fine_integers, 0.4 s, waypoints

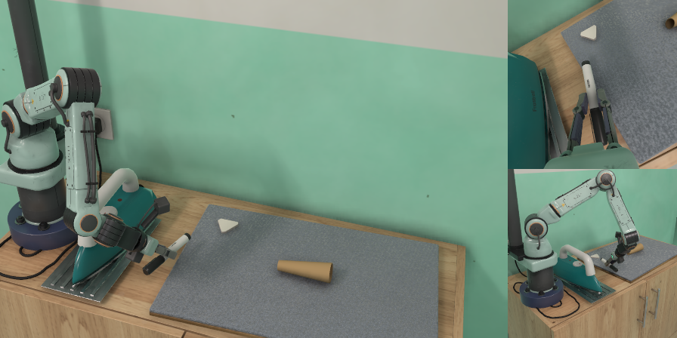R 323 -59 66, 17 66 -73, 96 -26 -1, 16. Camera 765 -887 864, -25 80 -54, 95 31 2
32275,-5871,6581,-20378,-15483,-7987,1568

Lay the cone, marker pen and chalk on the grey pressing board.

37022,-6263,6614,-23685,-11858,-9279,812
